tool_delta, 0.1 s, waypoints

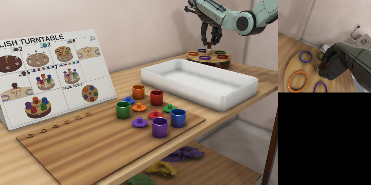R 389 312 1482, 0 100 -2, 90 1 43, 34, tips 20 28 148, 31 81 150, 8 82 149, -14 50 68. Base. Camera 1245, 0 38 92, 100 1 0

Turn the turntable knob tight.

R500500500500500488500t500500499i500502500m500501500r500500508 B500500500
